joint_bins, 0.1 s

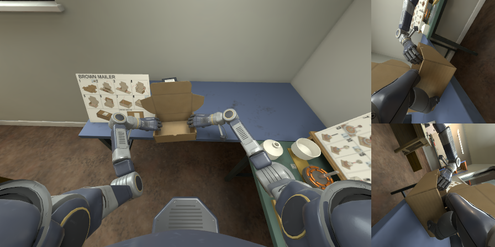R joints 33 37 -56 67 85 -61 -107, 558 -50 819, 46 32 -83, -19 95 26, 16, tips 15 35 122, 22 67 125, 4 65 125, -13 65 122, -27 65 109. L joints 6 26 16 70 46 -90 -122, 548 179 801, 49 -16 -85, 8 99 -14, 3, tips 16 -37 124, 21 -56 124, 3 -54 125, -12 -55 121, -27 -57 108. Torso joints 579. Base. Head 0 53. Camera 103 -1 1433, 61 0 -79, 0 -100 0

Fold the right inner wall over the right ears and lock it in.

128 129 129 127 131 126 126 1 128 128 128 128 128 128 128 128 128 128 127 128 128 128 128 128 128 128 128 128 128 128 0 128 128 128 128 128 128 128 128 128 128 128 128 128 128 128 128 128 128 128 128 128
